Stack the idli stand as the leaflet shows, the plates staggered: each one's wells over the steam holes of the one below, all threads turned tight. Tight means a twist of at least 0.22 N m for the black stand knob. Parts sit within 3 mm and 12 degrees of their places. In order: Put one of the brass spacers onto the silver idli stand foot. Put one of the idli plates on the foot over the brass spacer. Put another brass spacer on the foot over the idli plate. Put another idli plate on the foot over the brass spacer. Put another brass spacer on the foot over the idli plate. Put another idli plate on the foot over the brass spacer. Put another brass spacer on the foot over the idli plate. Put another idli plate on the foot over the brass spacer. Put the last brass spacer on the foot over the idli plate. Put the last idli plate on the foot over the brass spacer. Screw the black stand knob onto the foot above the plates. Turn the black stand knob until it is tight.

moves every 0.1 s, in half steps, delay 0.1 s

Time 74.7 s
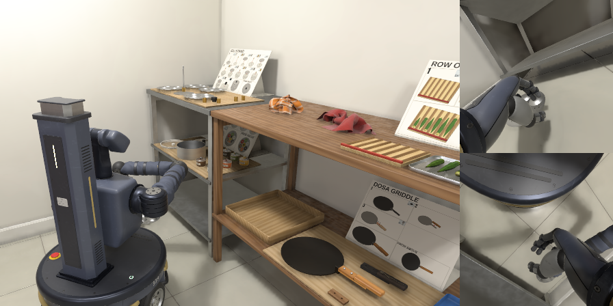C519 R381713650558565550451576458023t515528625i524566625m507566625r490540566l479539560e441660632 L366780718546584527454549426031t515476625i524430626m506430626r490460566l479461560e282715638

L460498538523490513500e500498500
L466500528517490511500e499498502
L475498520512492509500
L487500512507496505500
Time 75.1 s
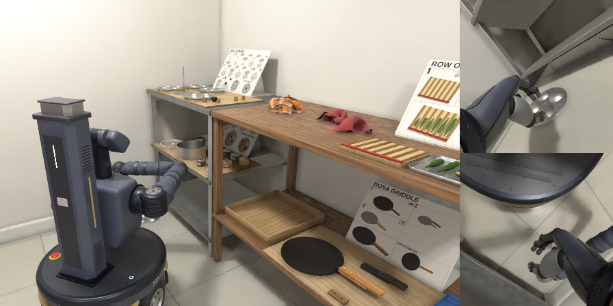C519 R381713650558565550451576458023t515528625i524566625m507566625r490540566l479539560e441660632 L357780727535582546456558431031t515476625i524430626m506430626r490460566l479461560e282715638

L494500504504498501500
hold
hold
L502516501
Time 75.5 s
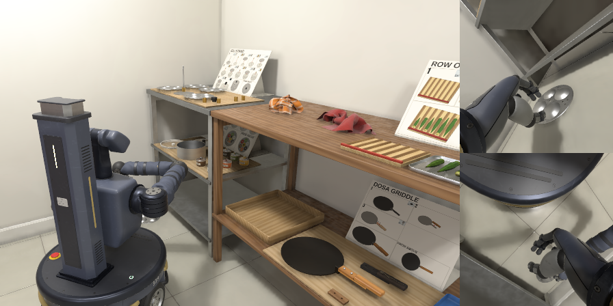C519 R381713650558565550451576458023t515528625i524566625m507566625r490540566l479539560e441660632 L354780729532581549456559433031t515476625i524430626m506430626r490460566l479461560e282715638

L504532501
L504534501
L499526502
L500520500
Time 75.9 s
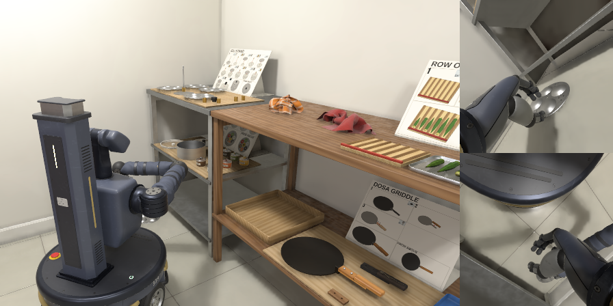C519 R381713650558565550451576458023t515528625i524566625m507566625r490540566l479539560e441660632 L355785729533581549456559433031t515476625i524430626m506430626r490460566l479461560e285717639

L500516500499500502500
L500510500
hold
hold
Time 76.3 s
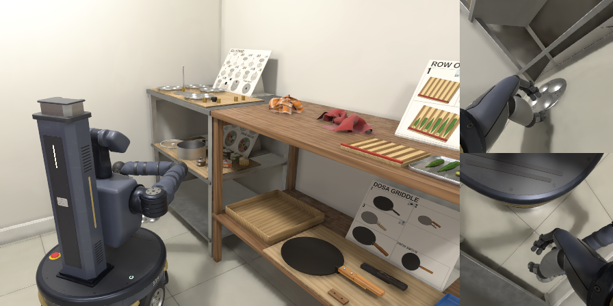C519 R381713650558565550451576458023t515528625i524566625m507566625r490540566l479539560e441660632 L355789729532581549455559432031t515476625i524430626m506430626r490460566l479461560e287718640

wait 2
L500500500508500495500
L500502500517500489500
L500502500520500488500
L500502500520500488500t500501500
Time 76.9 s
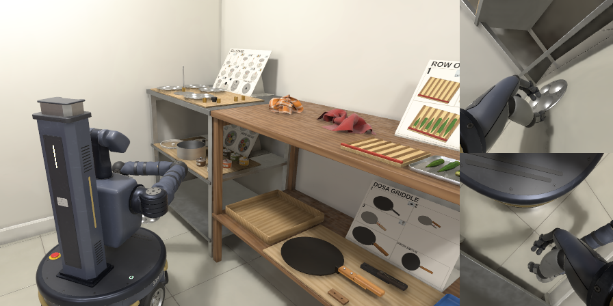C519 R381713650558565550451576458023t515528625i524566625m507566625r490540566l479539560e441660632 L355788729535577554458564436031t515476625i524430626m506430626r490460566l479461560e288718640

L502500501514500491500
L505500504
L505500508
L503500508
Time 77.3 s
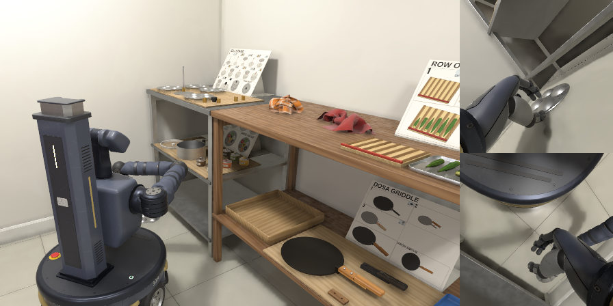C519 R381713650558565550451576458023t515528625i524566625m507566625r490540566l479539560e441660632 L355788730540569561462573443030t515476624i524430626m506430626r490460566l479461560e292720640

hold
Lt500502500
hold
hold
L499486497t500510500i500492500m500492500
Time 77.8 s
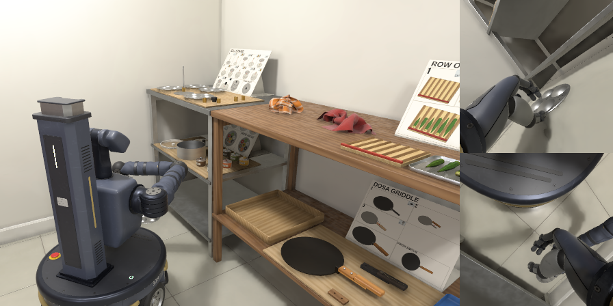C519 R381713650558565550451576458023t515528625i524566625m507566625r490540566l479539560e441660632 L356788731540569561462573443031t515476624i524430626m506430626r490460566l479461560e293720640

L498468495t500521500i500484500m500484500
L494456493t500524500i500477500m500477500
L495452492t500522500i500475499m500475499e455478494
L495454492t500518498i500479498m500479499
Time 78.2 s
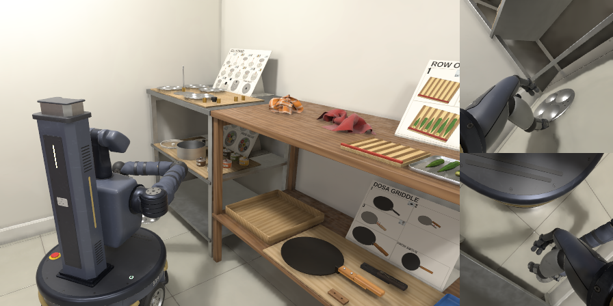C519 R381713650558565550451576458023t515528625i524566625m507566625r490540566l479539560e441660632 L355781729540569561462573443073t515498625i524410626m506411626r490460566l479461560e287719639

L497460492i500488498
L498478495501502498500
hold
Lt500501500
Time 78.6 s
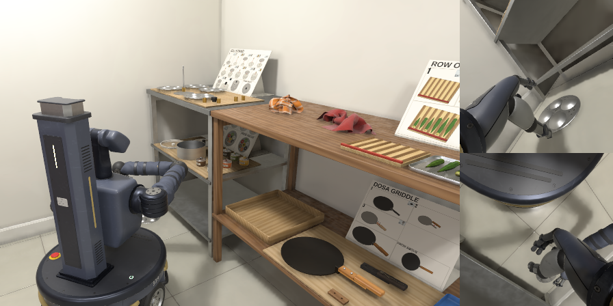C519 R381713650558565550451576458023t515528625i524566625m507566625r490540566l479539560e441660632 L354774728540568561462573443096t515512623i524394624m506394625r490460566l479461560e281715638

hold
hold
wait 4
L504500500497500501500
L513504499493504502500
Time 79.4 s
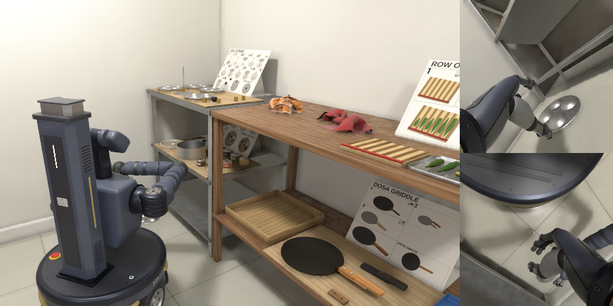C519 R381713650558565550451576458023t515528625i524566625m507566625r490540566l479539560e441660632 L354774728541568561462573443096t515512623i524394624m506394625r490460566l479461560e281715638

L524506499489510502500
L531510497481512504500e512496513
L536512497474514507500e514496514
L538514495469514509500e518492520
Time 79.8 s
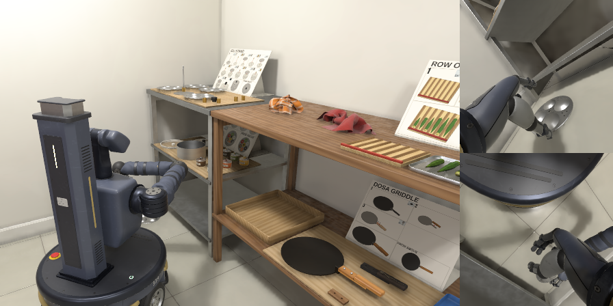C519 R381713650558565550451576458023t515528625i524566625m507566625r490540566l479539560e441660632 L359776727543574552457567439096t515512623i524394624m506394625r490460566l479461560e282714640

L535514498465512514500e520488525
L526516499463508518500
L513514501464502522500e522486526
L502510505466496528500e523486524
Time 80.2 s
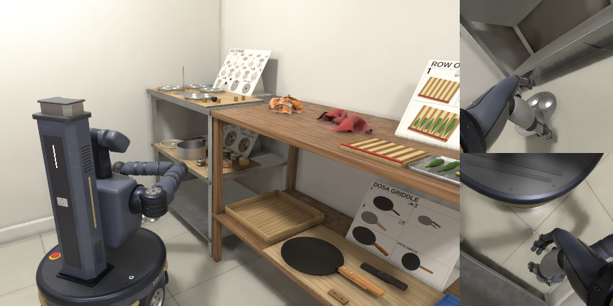C519 R381713650558565550451576458023t515528625i524566625m507566625r490540566l479539560e441660632 L366780726538589527446545429096t515512623i524394624m506394625r490460566l479461560e287712645

L489504511470488529500e522484526
L482498514472482528500e520482525
L476492517477480527500e521482523
L474488518484480526500e518484520
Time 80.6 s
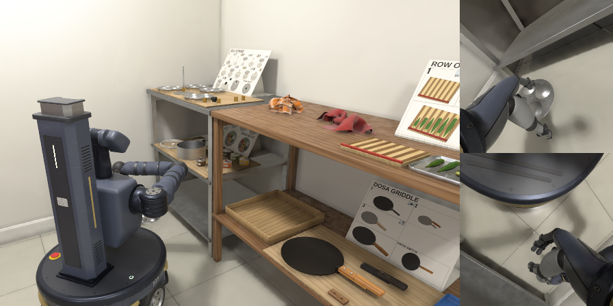C519 R381713650558565550451576458023t515528625i524566625m507566625r490540566l479539560e441660632 L364782727517598506446515417096t515512623i524394624m506394625r490460566l479461560e292708650

L475486516490480522500e514486514
L480488512494484517500
L488490508496488511500
L494496504
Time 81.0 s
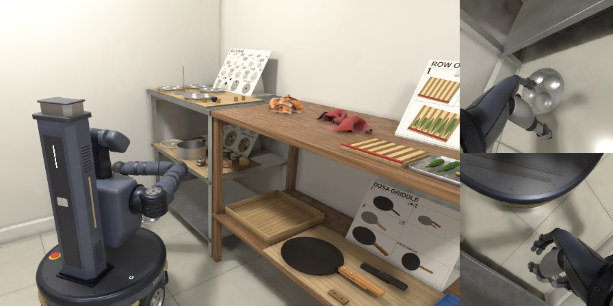C519 R381713650558565550451576458023t515528625i524566625m507566625r490540566l479539560e441660632 L358779730501600498458498409096t515512623i524394624m506394625r490460566l479461560e295705654

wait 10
L500498500
hold
hold
hold
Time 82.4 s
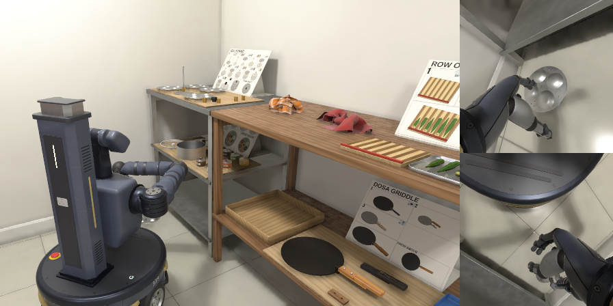C519 R381713650558565550451576458023t515528625i524566625m507566625r490540566l479539560e441660632 L357779731499600497460497408096t515512623i524394624m506394625r490460566l479461560e295705654

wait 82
L500504500
L500518500
L500534500
L502542501
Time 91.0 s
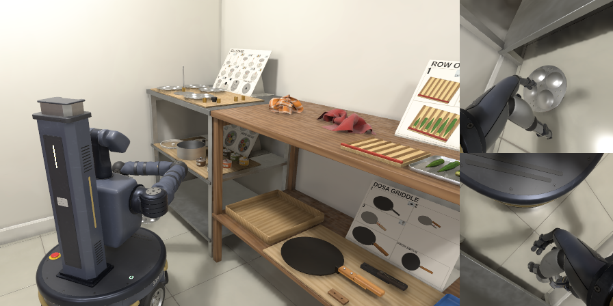C519 R381713650558565550451576458023t515528625i524566625m507566625r490540566l479539560e441660632 L357782731499600497460497408096t515512623i524394624m506394625r490460566l479461560e296706654

L502540501
L500530500
L499522497
L497510492
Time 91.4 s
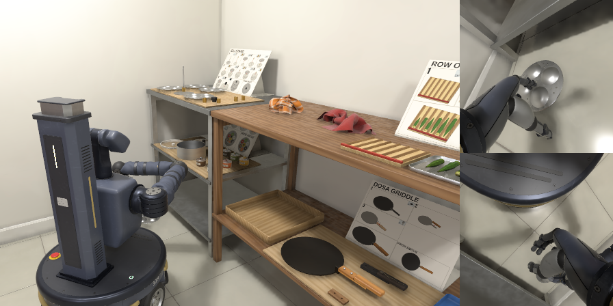C519 R381713650558565550451576458023t515528625i524566625m507566625r490540566l479539560e441660632 L357789731499600497460496408096t515512623i524394624m506394625r490460566l479461560e300709653

L496502483
L500500472500496500500
L502502460500490500500
L505502448500488500500
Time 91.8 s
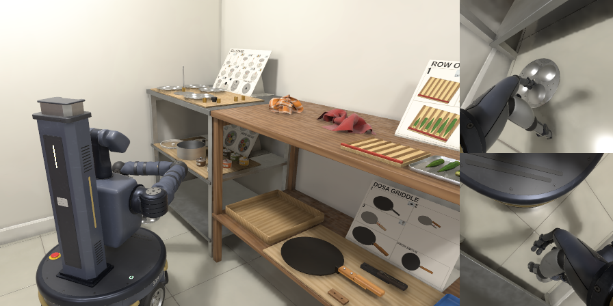C519 R381713650558565550451576458023t515528625i524566625m507566625r490540566l479539560e441660632 L357790726499600497462497407096t515512623i524394624m506392625r490460566l479461560e298710652

L507502443500488500500m501502501
L510502442497488501500e477510482
L508502441497488501500i500501501m501503501e480508484
L508502441497488501500
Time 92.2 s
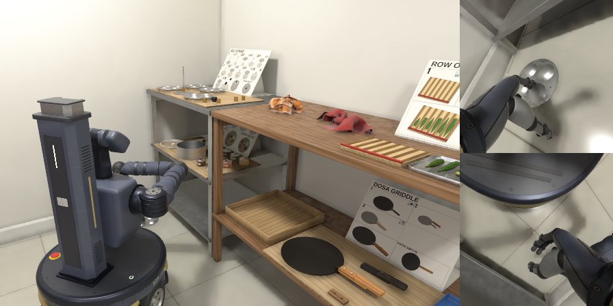C519 R381713650558565550451576458023t515528625i524566625m507566625r490540566l479539560e441660632 L359790714499600497471497404096t515512623i524393624m506392625r490460566l479461560e292713647

L508502441498486499500i500502501
L508504441498486499500m500503500
L508504441497488501500m500503500
L508504441497488501500
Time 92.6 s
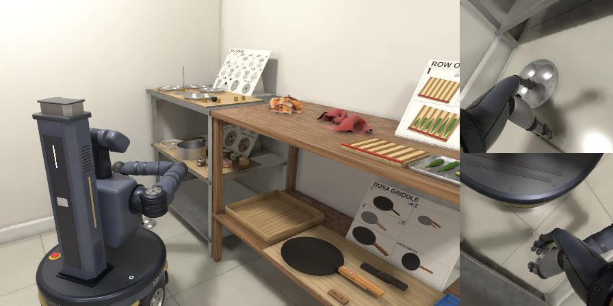C519 R381713650558565550451576458023t515528625i524566625m507566625r490540566l479539560e441660632 L360790701500600497481497402096t515512623i524394624m506393625r490460566l479461560e288716642

L508504441497488501500
L509504439497488501500
L509504439497488501500e498514482
L509504439497488501500m501503501e500514483
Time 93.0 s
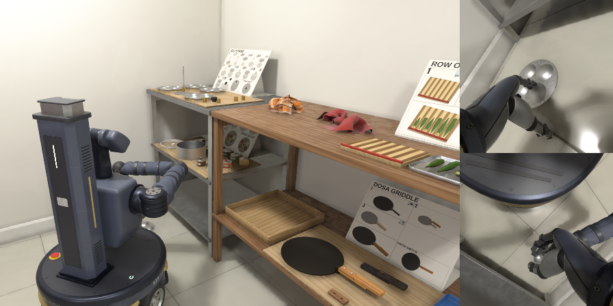C519 R381713650558565550451576458023t515528625i524566625m507566625r490540566l479539560e441660632 L362790689500600497491497400096t515512623i524394624m506393625r490460566l479461560e287720637

L509504439497488501500e503518482
L509504439498486499500e505518481
L508504441498486499500m500503501
L508504445497490501500
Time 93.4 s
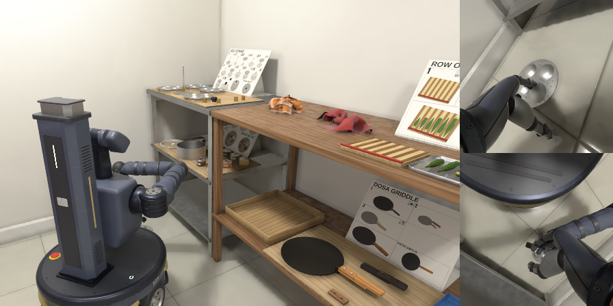C519 R381713650558565550451576458023t515528625i524566625m507566625r490540566l479539560e441660632 L364790676501600498501498400096t515512623i524394624m507393625r490460566l479461560e286723633

L507504453497492501500
L504504472497494501500i499502501
L502504488
hold
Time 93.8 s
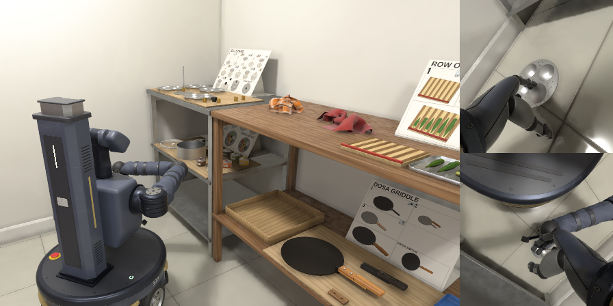C519 R381713650558565550451576458023t515528625i524566625m507566625r490540566l479539560e441660632 L365790669501600498507498400096t515512623i524395625m507394626r490460566l479461560e288726629

Li499500500
hold
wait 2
R503492514501506498500 L499490504
R509484533503514497500 L493474512497502501500i500499500m499502500
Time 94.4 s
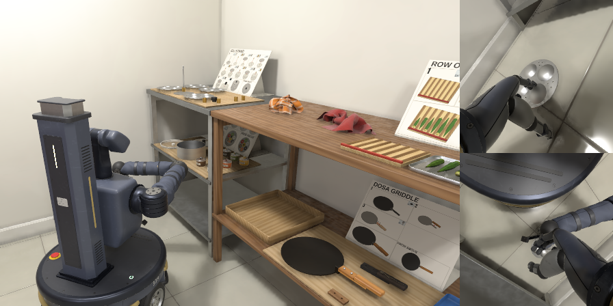C519 R381713650558565550451576458023t515528625i524566625m507566625r490540566l479539560e441660632 L365790669500600497506497400096t515512623i523395624m507394626r490460566l479461560e288726629

R518478558501526498500 L482464525500508500500i501499500m499500500
R530480578499536502500 L470466533500512500500m500498499
R538492585493538512500 L460470538500514500500
R544504581490536522500 L454474540500516500500
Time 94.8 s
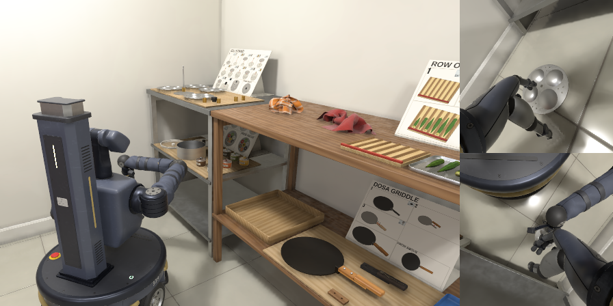C519 R386709664567565535442576470023t515528625i524566625m507566625r490540566l479539560e440658632 L360783674500600497500497400096t515512623i524395625m506395625r490460566l479461560e283722631

R537512559492526521500 L458476537498516499500e456454513
R524512537496516516500e521502495 L465480529500514500500e463458512
R512506518498508510500e511490498 L478490517500508500500
Re504496500
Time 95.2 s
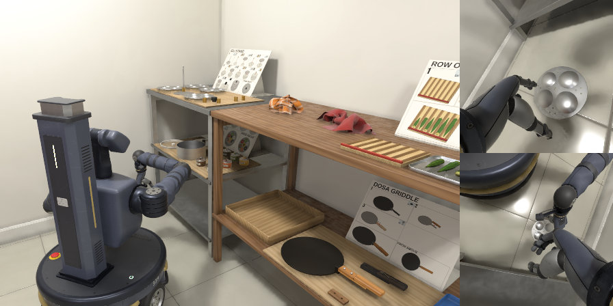C519 R393711675562576519428565477023t515528625i524566625m507566625r490540566l479539560e445661631 L351778682499600497489497401096t515512623i524396625m506394625r490460566l479461560e274713634

hold
L501500498
hold
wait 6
L502498505503500499500
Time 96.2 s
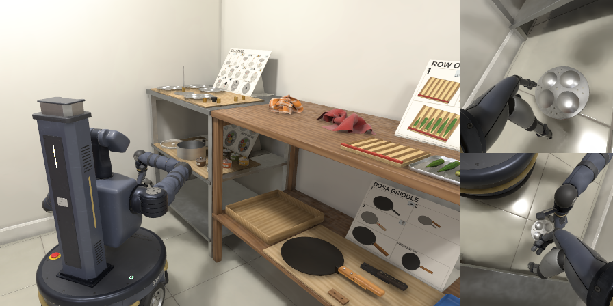C519 R393711675562576519427564477023t515528625i524566625m507566625r490540566l479539560e445661631 L351778682500600496489496401096t515512623i524396625m506394625r490460566l479461560e273712634

L507494516506502496500
L513490527512506492500
L520486538520508488500e500494506
L525480546523512485500e498490510
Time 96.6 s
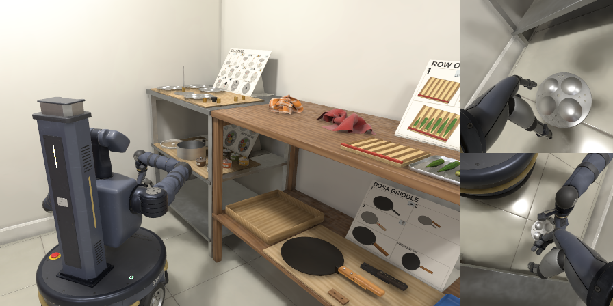C519 R393711675562576519427564477023t515528625i524566625m507566625r490540566l479539560e445661631 L354776686504600503486504401096t515512623i524396625m506394625r490460566l479461560e273712634

L529474552527518485500e498490510
L535468554531522482500e498488510
L540464552531526482500e499486513
L542460546531534482500e499486513
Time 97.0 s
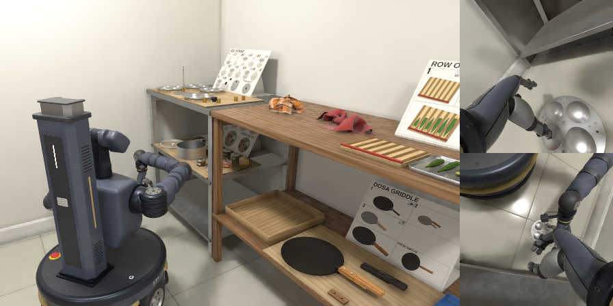C519 R393711675562576519427564477023t515528625i524566625m507566625r490540566l479539560e445661631 L361770699518596522474527407096t515512623i524396625m506394625r490460566l479461560e273709637

L543462534530540484500e498486510
L540466520528544487500e498484510
L536474507524550492500e498484512
L530486494520554499500e498484512
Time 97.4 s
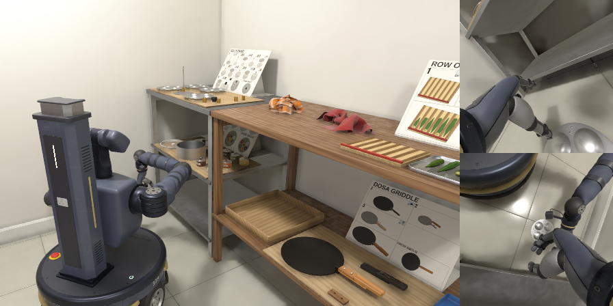C519 R393711675562576519427564477023t515528625i524566625m507566625r490540566l479539560e445661631 L371762705537587533451549428096t515512623i524396625m506394625r490460566l479461560e273706639

L518500481515554506500e498482512
L504510474508554512500
L490522470502552516500
L478532468500548522500e499486508
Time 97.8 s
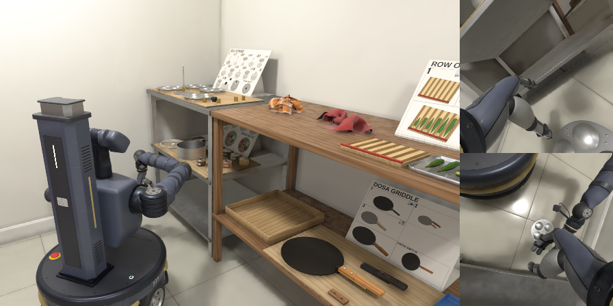C519 R393711675562576519427564477023t515528625i524566625m507566625r490540566l479539560e445661631 L374763701544587524424550459096t515512623i524396625m506394625r490460566l479461560e272702643

L465538467496544526500e499488508
L456538470494538528500e499486508
L449536476492532527500e499486508
L450530481492526527500e500488506
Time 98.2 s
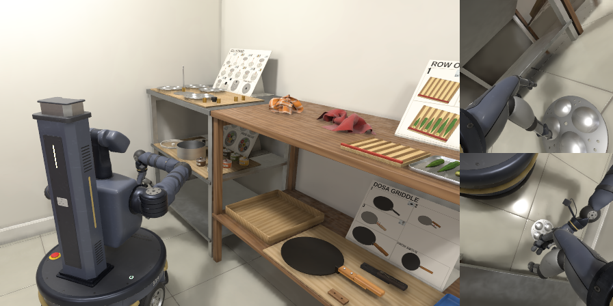C519 R393711675562576519427564477023t515528625i524566625m507566625r490540566l479539560e445661631 L366771693531594510407533485096t515512623i524396625m506394625r490460566l479461560e272699644

L453526484493520525500e499490504
L461518491495514519500
L472512494495510513500
L484506496497506507500
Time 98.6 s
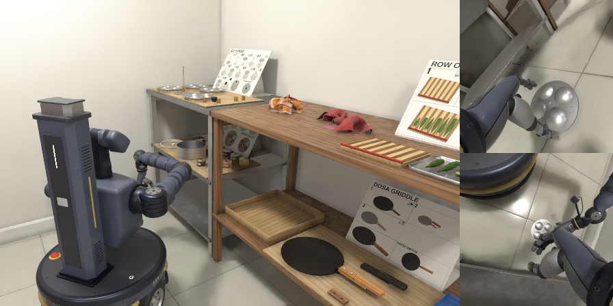C519 R393711675562576519427564477023t515528625i524566625m507566625r490540566l479539560e445661631 L355777690516599502401516497096t515512623i524396625m506394625r490460566l479461560e272696645

hold
L500500500
hold
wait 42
R502516507499510502500 L500508500
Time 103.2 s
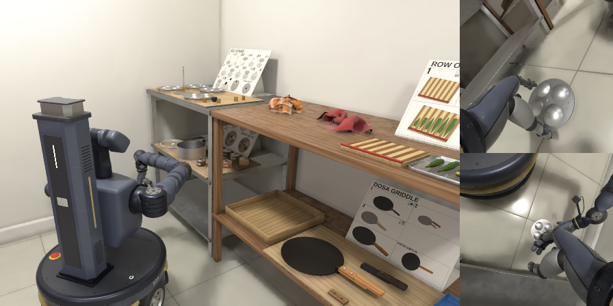C519 R393711675562576519427564477023t515528625i524566625m507566625r490540566l479539560e445661631 L354777690514599500401514499096t515512623i524396625m506394625r490460566l479461560e272696646

R504536519498524506500 L500516500
R506560530498540510500 L501524498499500502500
R508580535499554513500 L502526501
R510594540502562516500 L503528499499500502500
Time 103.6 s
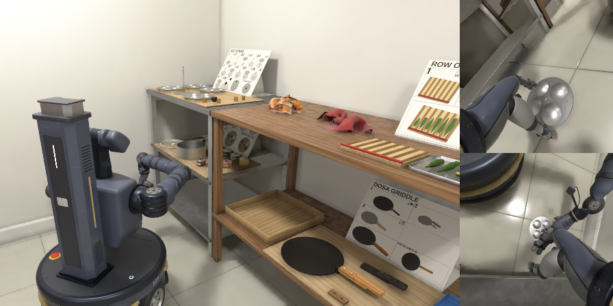C519 R394719678561579507421561490023t515528625i524566625m507566625r490540566l479539560e444666631 L354780690513599500401513499096t515512623i524396625m506394625r490460566l479461560e273697646

R510598540504566519500e503554493 L500528500
R508596535507566520500 L500524500
R506594528510566519500 L502518501
R505592521514566520500 L500514500
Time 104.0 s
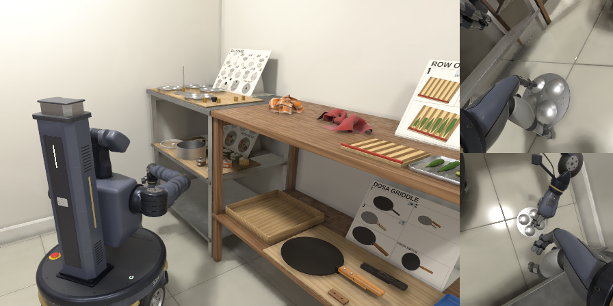C519 R395740685547586482419550531023t515528625i524566625m507566625r490540566l479539560e444678630 L354786690513599500401513499096t515512623i524396625m506394625r490460566l479461560e276701646

R501590515517564522500 L500512500
R497586507520564521500 L500510500
R496586500523564518500e537550469 L500508500
R492584493527564515500 L500508500
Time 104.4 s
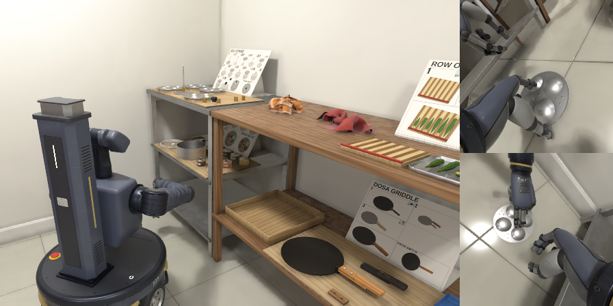C519 R395761689521594474439534572023t515528625i524566625m507566625r490540566l479539560e450691625 L354789690513599500401513499096t515512623i524396625m506394625r490460566l479461560e277703646

R488580487529562513500 L500508500
R485574483531558510500 L500506500
R485566483528552506500
R489552489522538504500
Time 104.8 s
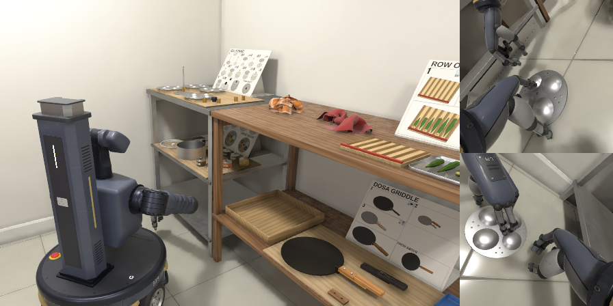C519 R392779687503599489478512597023t515528625i524566625m507566625r490540566l479539560e454704617 L355791690513599500401513499096t515513623i524396625m506394625r490460566l479461560e278704645

R492538493515522501500
R495528496506510500500
R498524499503504499500 L500500500500500500500
R500522500
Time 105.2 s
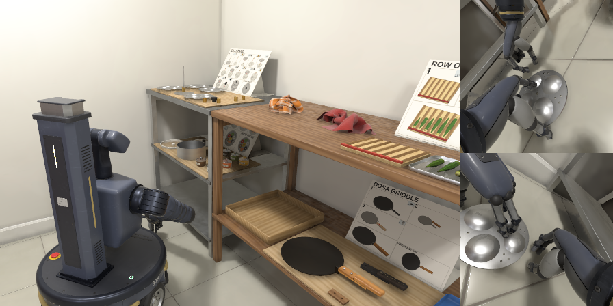C519 R390788685500600499497501600023t515528625i524566625m507566625r490540566l479539560e450713612 L355791690512599500401512499096t515513623i524396625m506394625r490460566l479461560e278704646

R501520498
Lt501499500
R500504500
hold
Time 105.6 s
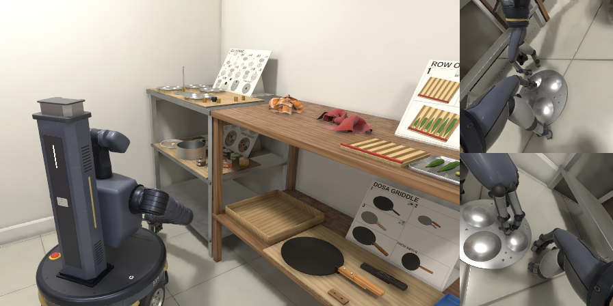C519 R390792685500600500498500600023t515528624i524566625m507566625r490540566l479539560e448714612 L354791690512599500401512499096t515512623i524396625m506394625r490460566l479461560e278704646

hold
Rt501500500 Lt500499500
hold
hold
Lt500499500
Lt500498500
Lt501496501
hold
hold
Rt502501500
hold
hold
Lt500498500
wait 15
Rt502502500
hold
hold
hold
hold
hold
hold
hold
Lt499498500
hold
hold
hold
hold
hold
hold
hold
hold
Lt500499500
hold
Rt502502499 Lt500499501
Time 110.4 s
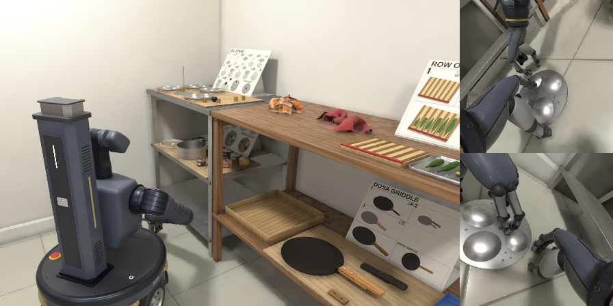C519 R390792686500600500498500600023t515528624i524566625m507566625r490540566l479539560e448714612 L354791690512599500401512499096t515509622i524396625m506394625r490460566l479461560e278704646

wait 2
Rt502501500i500501500
Rt500504500i500499500m500498500l500500499
Rt500509498i499496499m499496499r500500497l501500498
Rt501514497i499494499m499494498l501500497
